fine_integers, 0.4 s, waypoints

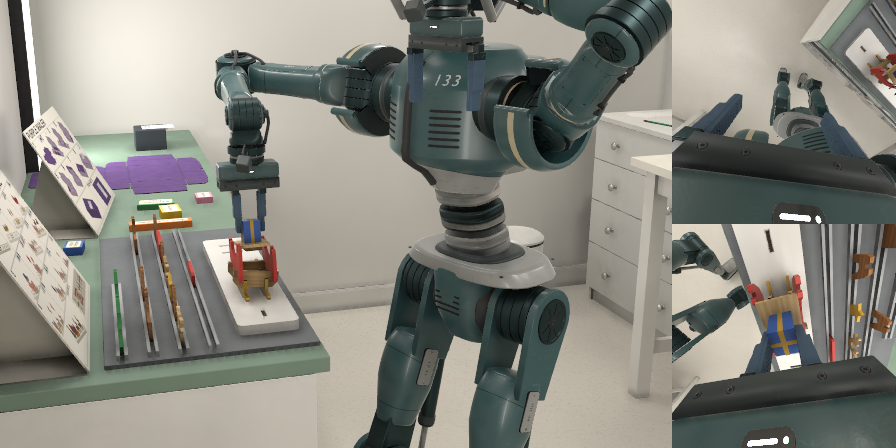R 324 -250 158, 1 3 -100, 92 -40 0, 31. L 236 166 431, 0 0 -100, 0 -100 0, 110. Base. Camera 1205 1122 620, -60 -75 -27, -78 62 -1
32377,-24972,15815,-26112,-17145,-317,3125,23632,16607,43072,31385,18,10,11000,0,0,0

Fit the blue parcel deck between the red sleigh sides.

32306,-25161,14357,-26222,-17232,-140,0,23662,16566,43095,31389,18,4,11000,-9,-9,0
